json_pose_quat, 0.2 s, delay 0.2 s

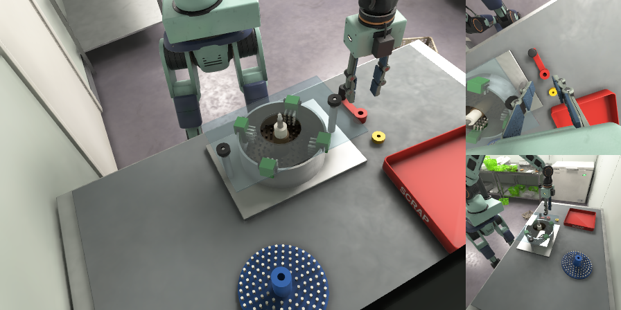R 435 348 965, 0 1 -100, -12 99 1, 47. Base. Camera 1020 76 1578, -60 -5 -80, 11 98 -14
{"arm": {"position": [0.435, 0.348, 0.965], "rotation": [0.002, -0.061, 0.998, 0.003], "gripper": 0.047}, "base": [0.000, 0.000, 0.000]}

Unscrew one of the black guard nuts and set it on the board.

{"arm": {"position": [0.444, 0.325, 1.014], "rotation": [-0.002, 0.242, 0.970, 0.000], "gripper": 0.044}}
